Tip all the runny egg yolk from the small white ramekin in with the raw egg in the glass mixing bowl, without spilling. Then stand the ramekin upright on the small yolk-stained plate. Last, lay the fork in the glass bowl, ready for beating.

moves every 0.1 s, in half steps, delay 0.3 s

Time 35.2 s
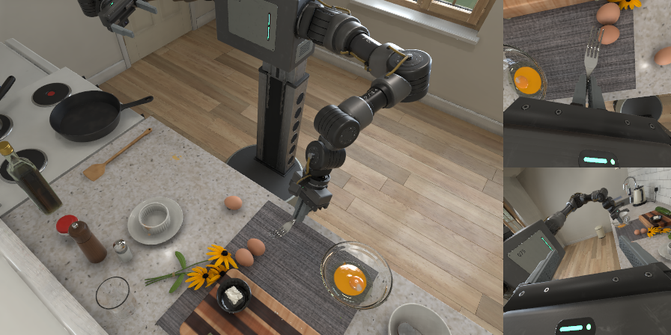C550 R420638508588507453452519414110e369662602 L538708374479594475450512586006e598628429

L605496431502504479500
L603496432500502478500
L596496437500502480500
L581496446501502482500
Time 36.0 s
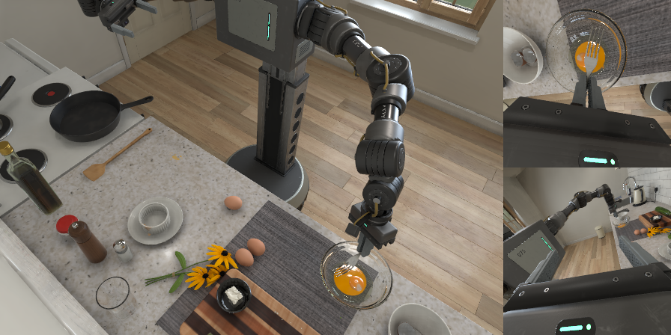C550 R420638508588507453452519414110e369662602 L577707349502597478457521588006e587629425

hold
hold
hold
L500510500
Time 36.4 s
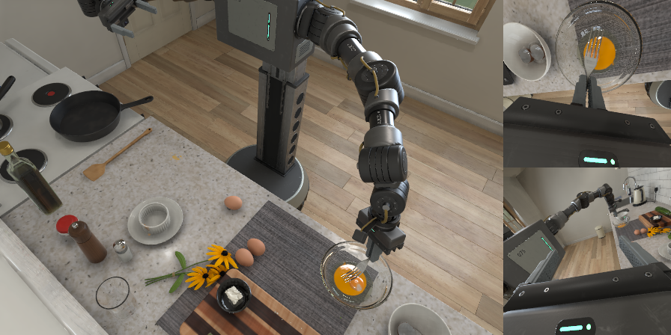C550 R420638508588507453452519414110e369662602 L581707347505597478458522588006e581632423

L498520500
L500536500
L500548500
L500556500e499540496
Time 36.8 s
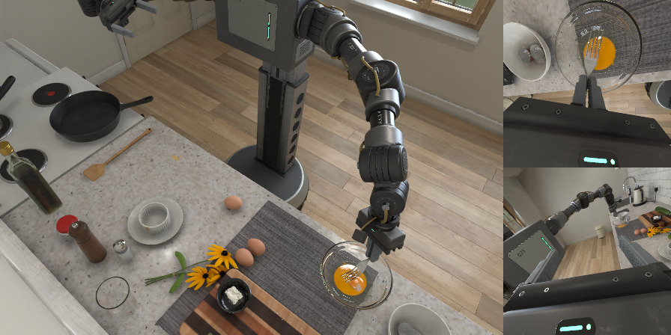C550 R420638508588507453452519414110e369662602 L581708347505597478458522588006e582632424

L500554500
L502548500
L500540500
L500532500
